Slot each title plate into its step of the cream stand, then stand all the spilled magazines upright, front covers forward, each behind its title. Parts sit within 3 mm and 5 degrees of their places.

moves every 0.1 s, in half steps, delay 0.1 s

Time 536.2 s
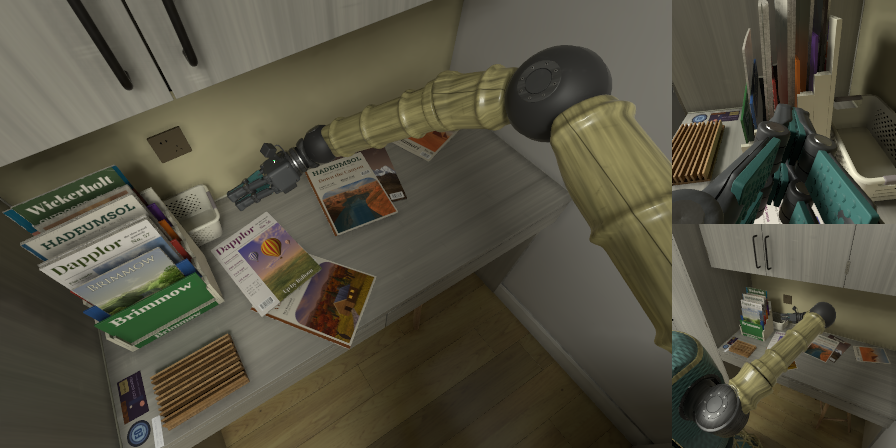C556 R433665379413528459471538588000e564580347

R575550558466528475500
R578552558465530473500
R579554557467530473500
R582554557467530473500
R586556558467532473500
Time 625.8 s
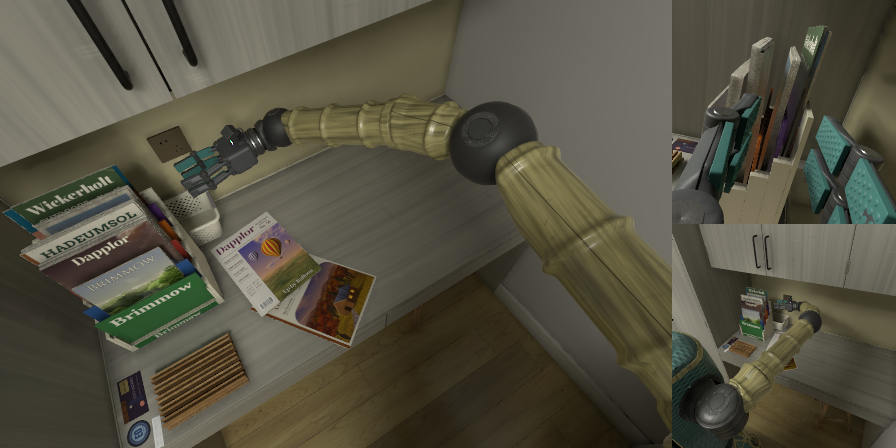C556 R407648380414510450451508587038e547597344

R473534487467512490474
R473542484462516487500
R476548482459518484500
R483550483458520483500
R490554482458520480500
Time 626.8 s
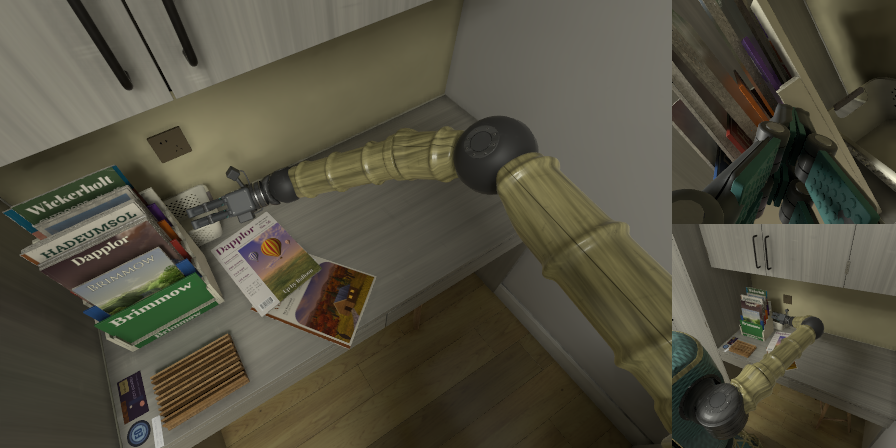C556 R404676372405514473493577564000e551604345

R561570484466516466500
R571574483467514465500
R578576484469512463500
R581576484470512462500
R576574483472512463500
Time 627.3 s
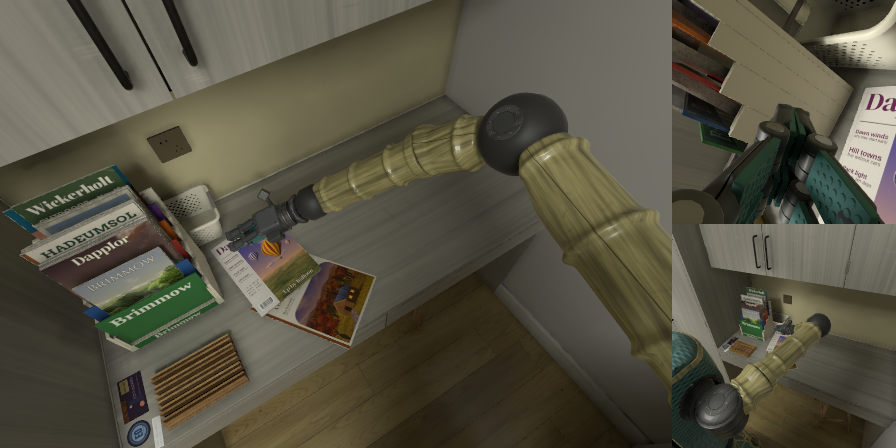C556 R422696368410537479528589535000e558597347

R565570486476510470500
R551564489482506476500
R533558493486504483500
R517550497493502490500
R507544496497500494500
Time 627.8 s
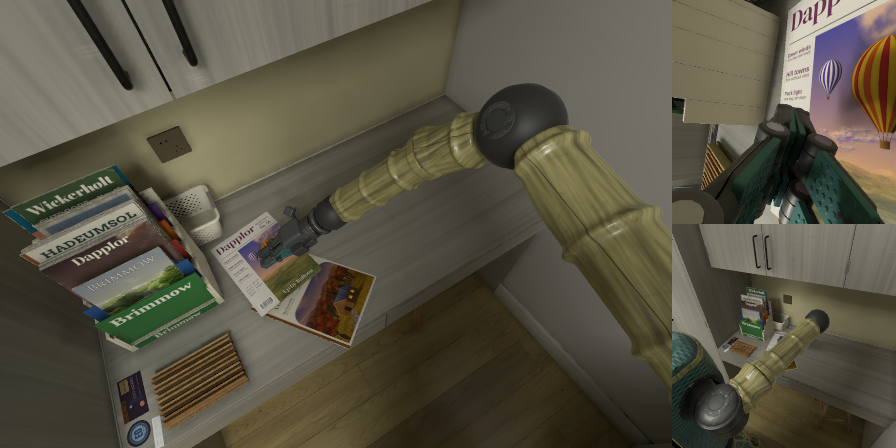C556 R436714365418552477550585515000e556592346

R503534497
R501520499
hold
hold
hold
R500504500
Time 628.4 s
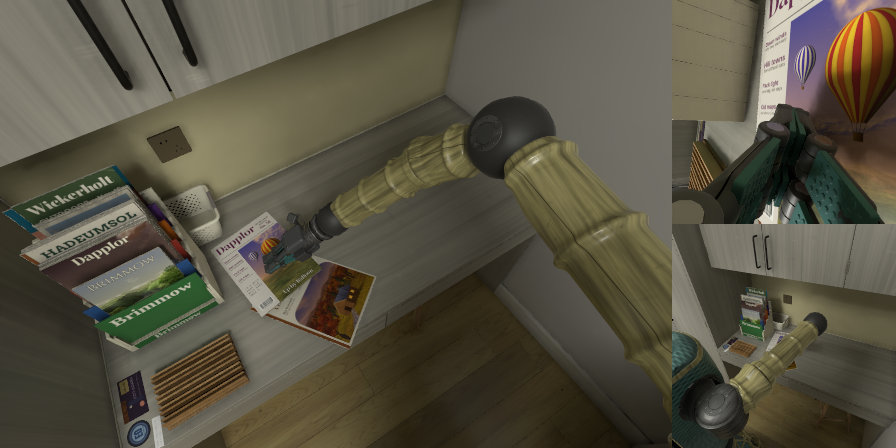C556 R437720365419553476551585515000e554597346

R500508500
R499512499
R499512499
R500510500
R500510500
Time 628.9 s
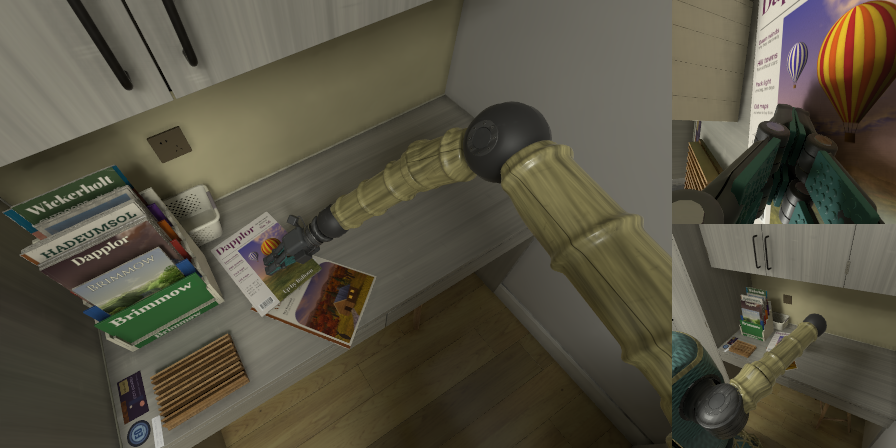C556 R437723365419553476551585515000e553599346

R500510500
R500500500
hold
hold
hold
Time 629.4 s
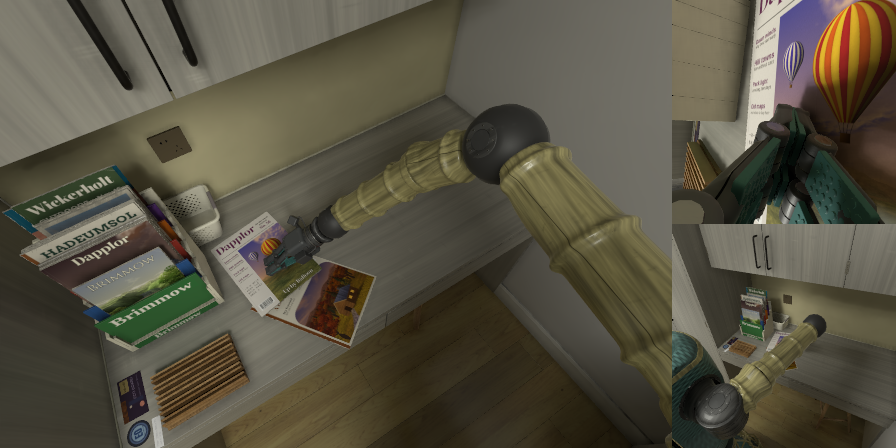C556 R437724365419553476551585515000e553600346

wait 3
R499504499
R499508499
hold
hold
R511506497
R528506494501502499500
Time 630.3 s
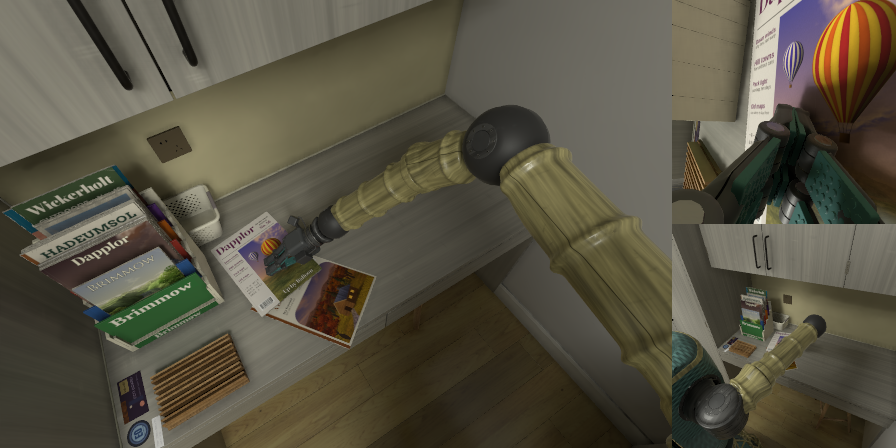C556 R437724365419553476551585515000e553600346

R542506494501504499500
R547506493
R547506493500502500500
R545506492500502500500
R545506492499502499500
